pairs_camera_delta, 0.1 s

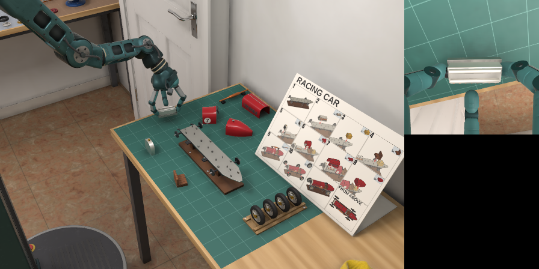R -129 -104 1647, 2 78 63, -97 -14 20, 51, tips 0 -43 152, 41 23 152, -10 6 143. Base. Camera 997, -2 -78 -62

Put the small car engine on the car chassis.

position x=+1 y=-17 z=-20 rotation rx=+2.7 ry=+2.6 rz=+2.8 grip=-15 thumb thumb_x=+0 thumb_y=+26 thumb_z=-8 index index_x=-32 index_y=-18 index_z=-11 middle middle_x=+0 middle_y=+0 middle_z=+0
